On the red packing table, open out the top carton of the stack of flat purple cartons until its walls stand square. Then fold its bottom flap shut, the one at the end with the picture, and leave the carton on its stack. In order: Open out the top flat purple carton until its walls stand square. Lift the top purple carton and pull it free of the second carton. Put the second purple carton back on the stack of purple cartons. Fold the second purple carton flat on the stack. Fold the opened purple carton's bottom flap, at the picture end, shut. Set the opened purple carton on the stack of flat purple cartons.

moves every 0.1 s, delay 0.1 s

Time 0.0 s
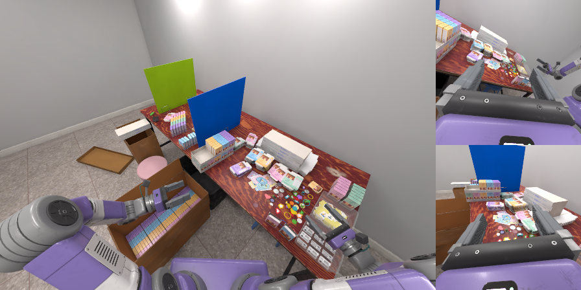C544 R605664314463507593590476537094e602589252 L463648332589507546545461419094e413577272

hold
R507500513498503500500 L501501513500501504500
R518501533496507500500 L502504533500502510500
R522502548495509499500 L503507548500503514500
R518503552494510500500 L503510552501503515500
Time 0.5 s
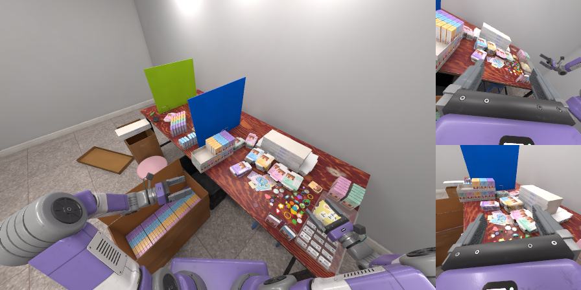C544 R610664323469510595592477532094e601589254 L463649341589515544546466418094e414577274

R510503553494511500500 L503512550501503516500
R502503554494511500500 L502515549501503517500
R493504554494511500500 L502519548501503518500
R487504552494511501500 L501523546500503518500
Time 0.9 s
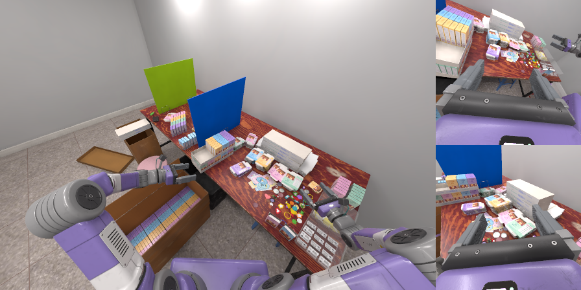C544 R613665346483518597596479520094e599589261 L465655362585535539548478415094e416581284

R482505550494511501500 L500526542500503518500
R478505548494510501500 L500529538501503518500
R472505545494510501500 L500533535501503518500
R467505541494510501500 L500535533501503518500
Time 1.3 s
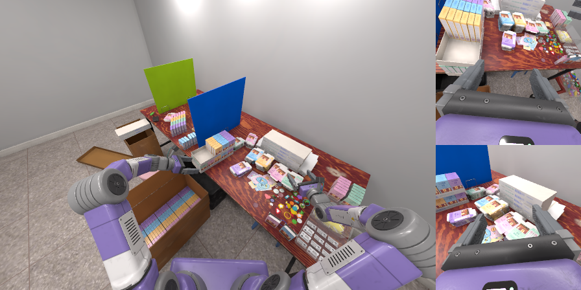C544 R605667367498526596598482507094e596589270 L465666380575556535547492412094e422588297

R470505531495508501500 L499527523501502514500
R479504518497505501500 L499512510
R487502508498504500500
R488502506498503500500
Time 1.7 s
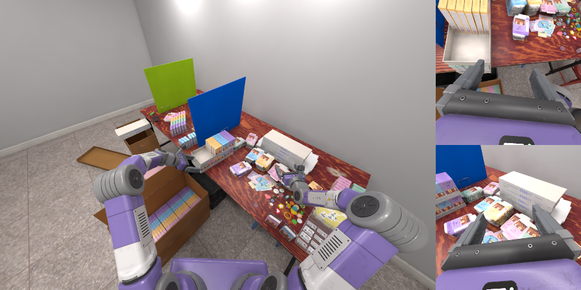C544 R594669379507532595599484498094e590589280 L465675388566567534546500411094e428594306

R488502508498503501500
R488504509498503501500 L500501500
R488504508498503501500e475494519
R488505506498503501500e456489527
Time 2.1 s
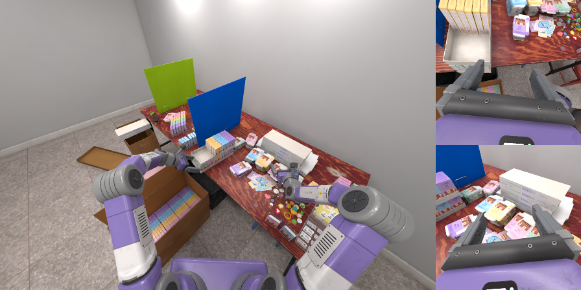C544 R589670382511535593599484494094e587588284 L465675387566567534546500411094e428593306

R487504505498503501500e445488528
R489502504498503500500e441491526
R490502503498503500500e438496525
R491499504499504500500e434502522
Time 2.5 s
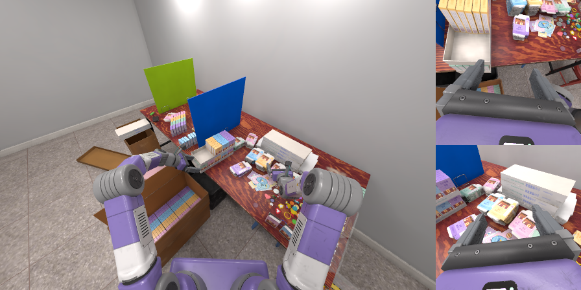C544 R584672384514538592599485491094e566584295 L465675387566567534546500411094e428594306

R490500504499504500500e434508519
R490499504499503500500e437512516 L500500500
R490500503499503500500e443515512
R490500504499503500500e448518509
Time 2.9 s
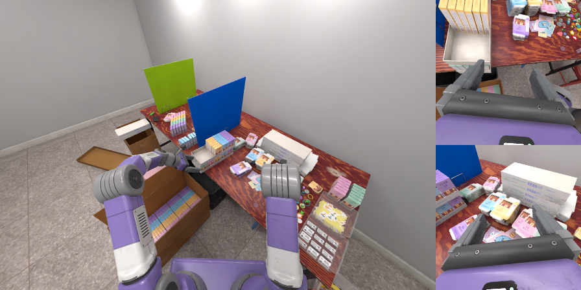C544 R580672386518540590598486487094e539587303 L465675387566567534546500411094e428593306

R487503503498505501500e441525506
R478505501496508502500e426535500
R471507499495510503500e425536491
R468509495495513503500e440528483
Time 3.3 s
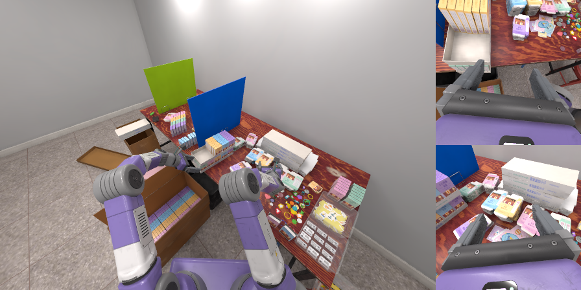C544 R572673386524544586597487479094e513597306 L465675387566567534546500411094e428593306

R470513489494515504500e454515477
R472515492492516505500e469508480
R475517506492517506500e486505491
R477518520493517507500e503501504
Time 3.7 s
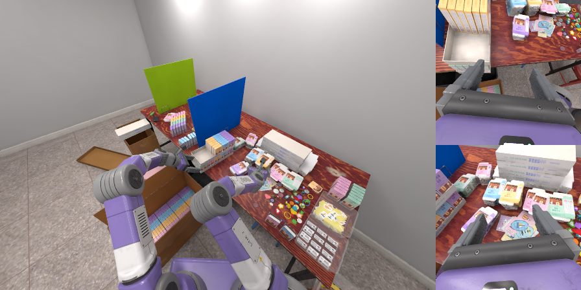C544 R559678384539554575591490460094e492605298 L465675387566567534546500411094e428593306

R478520527493517507500
R479519528494517507500
R480519526494516507500e534502525
R480520525495516508500e538508528
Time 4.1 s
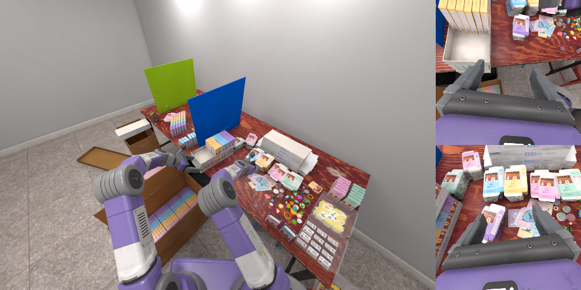C544 R550687395549565558579494439094e497606302 L465676387566567534546500411094e428593306

R482519526496517508500e538519530
R482521523496516508500e533530529
R482521521496515508500e528540526
R485519517497513508500e522543521
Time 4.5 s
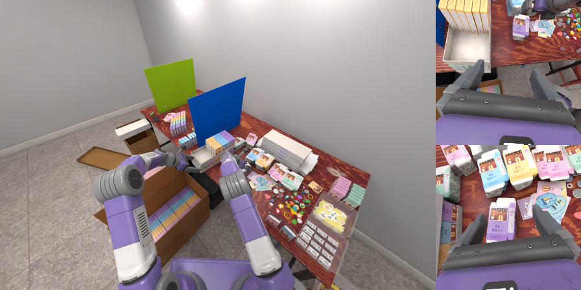C544 R542696405553574541563498422094e512614314 L465675387566567534546500411094e428593306

R492511510499507505500e512527511
hold
hold
R500499500500500500500
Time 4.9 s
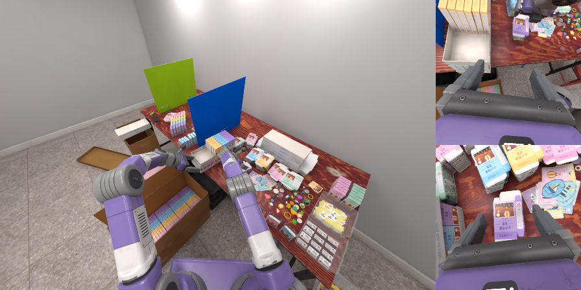C544 R539700409552578535555500417094e518626320 L465675387566567534546500411094e428593306

hold
hold
R502507504500497500460
R505514508500493500460e510506504
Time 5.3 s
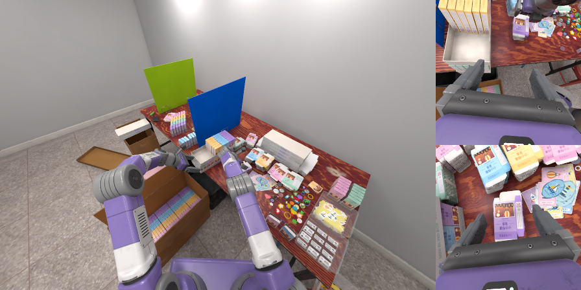C544 R539700409552578535555500417094e518626320 L465675387566567534546500411094e428593306

R507518510500492500460e515508505
R507517509500492500500e514508505
R503515505500495500460e507508502
R501511502501498500463e501506501
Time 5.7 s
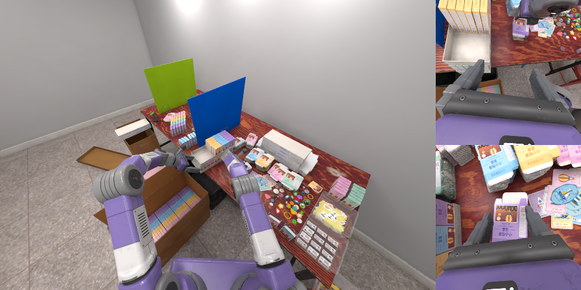C544 R542707413548578540564500423060e523629322 L465675387566567534546500411094e428593306

R500509501e500506501
R500510500500500500500
R500508500
R500505500
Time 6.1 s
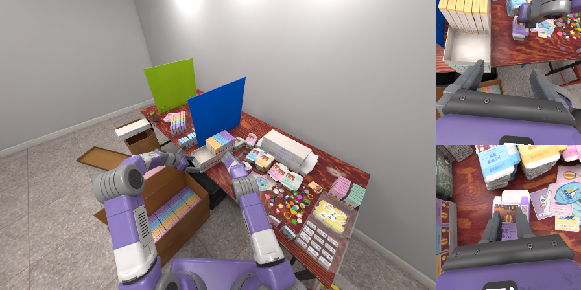C544 R542712413548578540565500424030e524632323 L465675387566567534546500411094e428593306

R499503500
R499504499
R494503497
R488503494
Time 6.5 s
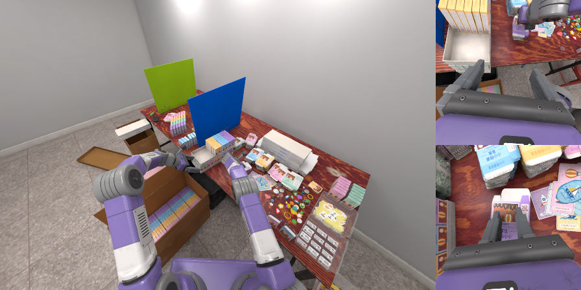C544 R541713413548578541565500424030e524634323 L465675387566567534546500411094e428593306

R484503492
R485503491
R485502491
R486502491
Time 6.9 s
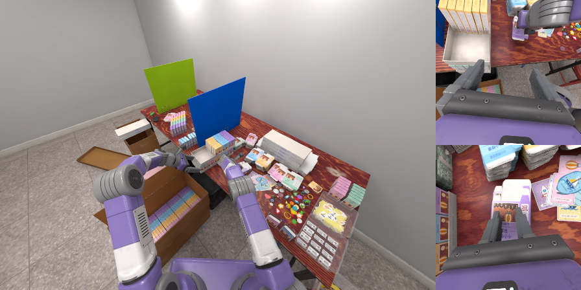C544 R535713410548577541565500424030e520631322 L465675387566567534546500411094e428593306

R485502491
R486502492
R491497495
R495491496499500500484
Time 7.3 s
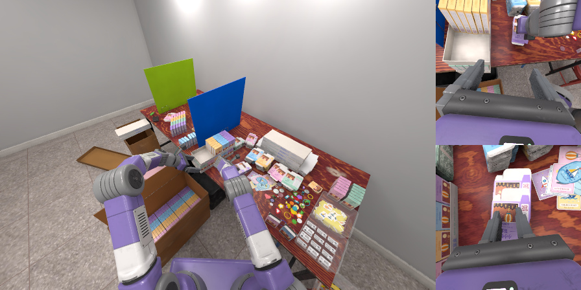C544 R530713407548577541565500424030e516629320 L465675387566567534546500411094e428593306

R492478492
R484468486
R480463484
R481465484500499500500e488468484
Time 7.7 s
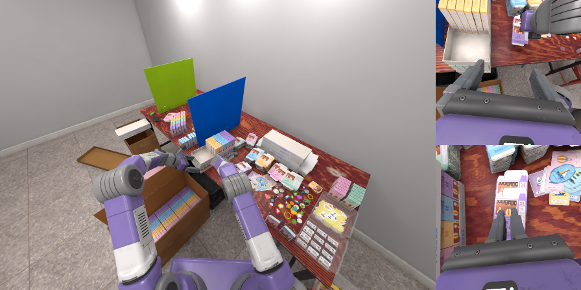C544 R525702403548578541565500424014e514620318 L465675387566567534546500411094e428593306

R489473489501493499500
R497482494503486497500
R501486496504483496500
R500487497504482497500
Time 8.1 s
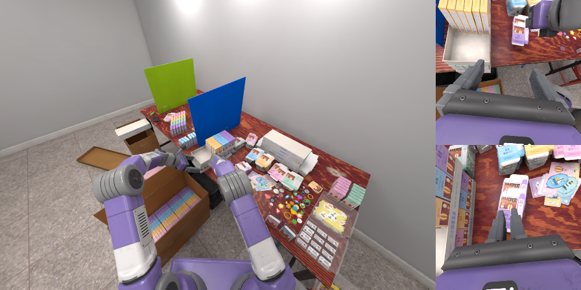C544 R521692399544575549575500434014e511607311 L465675387566567534546500411094e428593306

R500487497504482497500
R500487496504482497500
R500488496504482498500
R500490495504482498500
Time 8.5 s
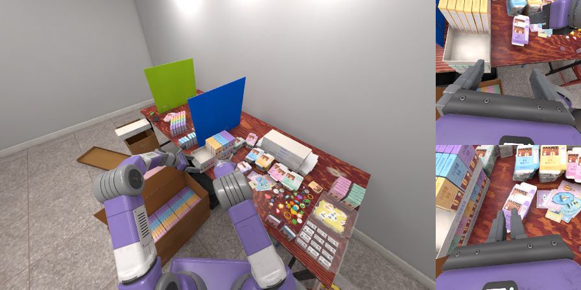C544 R521686397532570564590500456014e508598303 L465675387566567534546500411094e428593306

R500492494504483499500e444520472
R499490494504484499500e441534474
R498486496505484499500e456535481 L510501503
R499487496505483499500 L528501507
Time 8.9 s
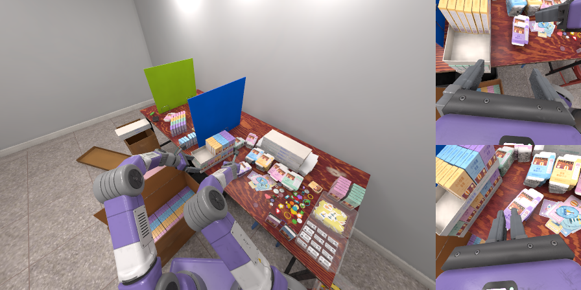C544 R521682395516565574598500480014e489604293 L465675388566567534546500411094e428594306

R500489495505482500500 L541503509500500501500
R500489494505482500500 L542505510
R498489493506481501500 L541507510499499501500
R498490492506481501500 L540509510
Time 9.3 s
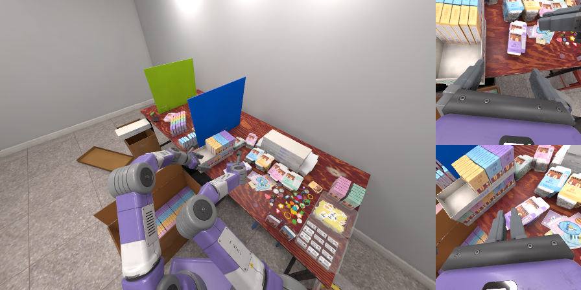C544 R521677392496560580600500506014e481612290 L481677391566567534546500411094e434595309

R499491492505482501500e507502510 L539512509500500501500
R500491492505482501500e511501513 L538516509500500501500
R499492491504481502500e514498515 L537519509
R499492490504482502500 L536522509500499501500
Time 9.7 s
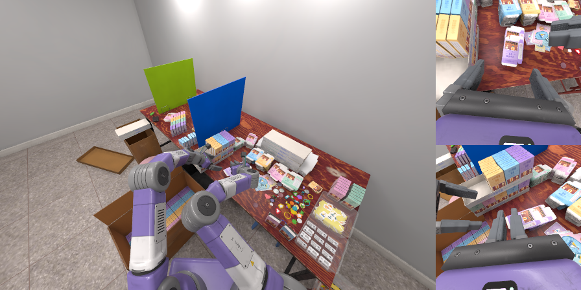C544 R520673388473553580595500532014e484613294 L498683395564569534546500411094e444599315

R499492490504482503500 L533524508500499501500
R499492489505482503500 L531527507500500501500
R500492489504481503500e521500518 L529530507499500501500
R499493488504481503500e521501517 L526533506
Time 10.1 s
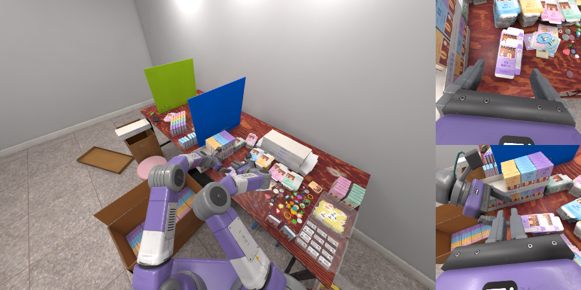C544 R520669384450546573583500556014e492611301 L512694399563570533547500412094e454608320

R500493488504481504500e523501517 L521529506500499501500
R500493487503482504500e529494516 L514521506
R501494487503482504500e536486514 L511515506
R500493486503482504500e538483511 L510514505
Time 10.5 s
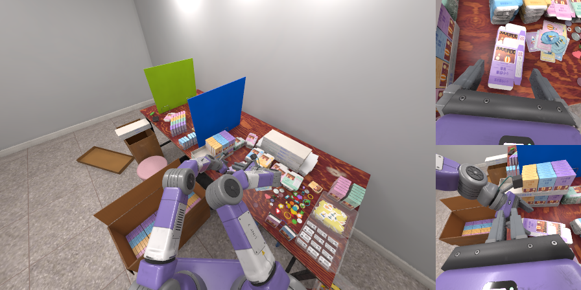C544 R520666378428539557562500579014e506608309 L521706401562571534548500412094e463621324

R501494486502481504500e538485509 L508511503
R501494486502481504500e538488508 L503505502
R502495485502482505500e538491507
R502495484502482505500e536493506
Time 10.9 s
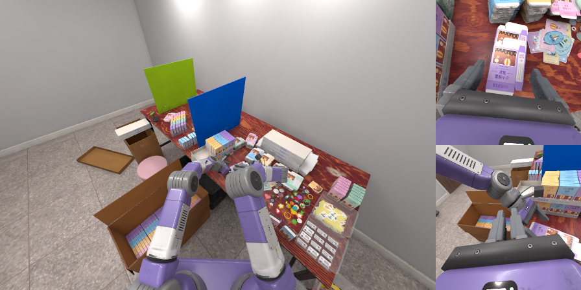C544 R520664372414533539541500591014e518604312 L523709402562571534548500412094e465624325

R502495484501482505500e535496505
R502496484501481505500e533499504
R503497484501482505500e532502504
R504496484501482505500e530503504 L500499500
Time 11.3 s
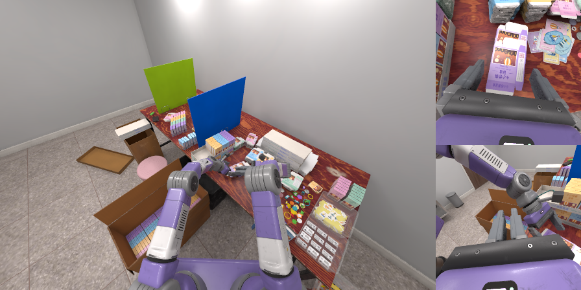C544 R521662365404525515515500599014e533602314 L523708402562571534548500412094e464624325

R504496483500482505500e528504503
R504497483499482505500e527507503
R505497483499482505500e524509503
R506497483499481505500e523511503
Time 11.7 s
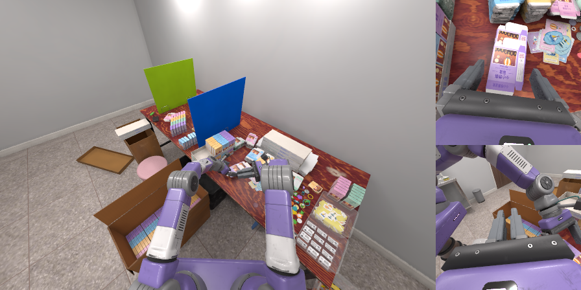C544 R523660358402518489489500599014e545604315 L523708402562571534548500412094e464624325

R505498482499481505500e527511502
R505499483499482505500e531511500
R505499488499487503500e525509499
R503499494
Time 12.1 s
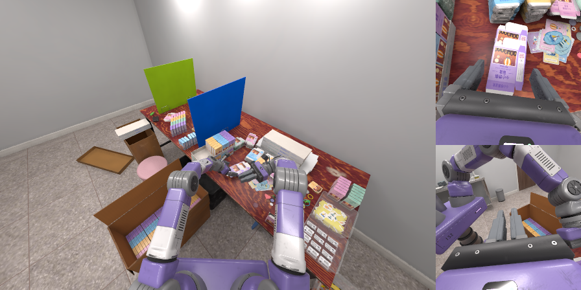C544 R525660351408511463463500593014e557609316 L523709402562571534548500412094e464625325

hold
hold
L500501500500500500497
L500504500
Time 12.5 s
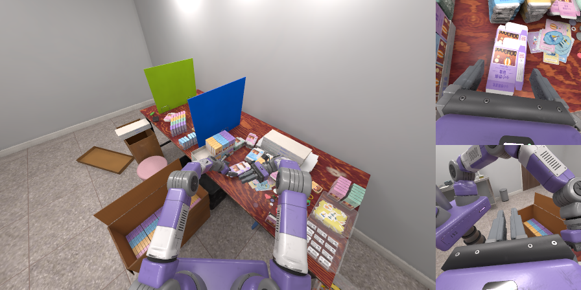C544 R526659350409511461461500592014e560609316 L523708402562571534548500412094e464624325

L499506499
L498508499500500500497
L498508499
L499508500
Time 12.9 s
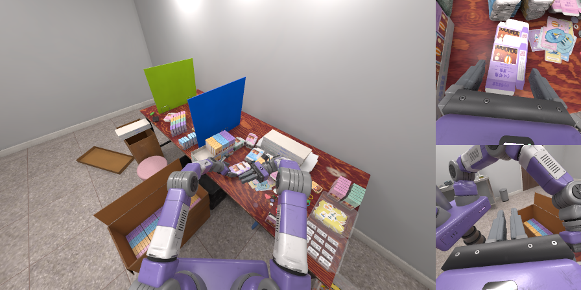C544 R526659350409511461461500592014e560609316 L522711402562571534548500412090e464626325

L500506500
hold
L500500500
L500500500500500500497
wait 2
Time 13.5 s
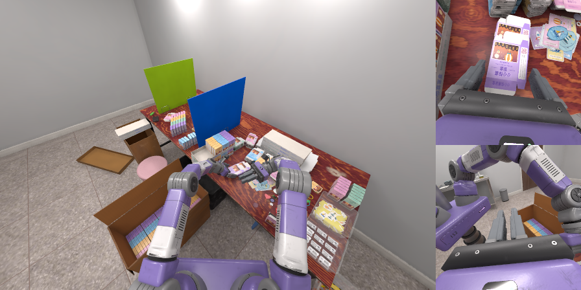C544 R526659350409511461461500592014e560609316 L522713402562571534548500412090e464628326

hold
L500500500500500500497
hold
L500500500500500500497
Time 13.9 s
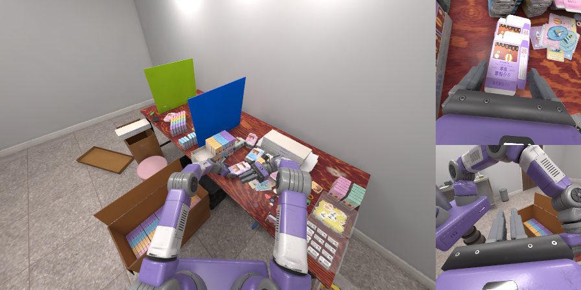C544 R526659350409511461461500592014e560609316 L522713402562571534548500412084e464628326

hold
L500499500501500500497
L500497500507500503500
L500496499513500507500
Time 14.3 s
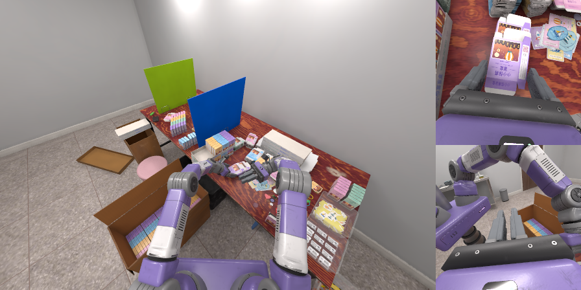C544 R526659350409511461461500592014e560609316 L522713402562571534548501412082e463627326

L501495498516500509500
L501495498515500509500
L500496499510500506500
hold
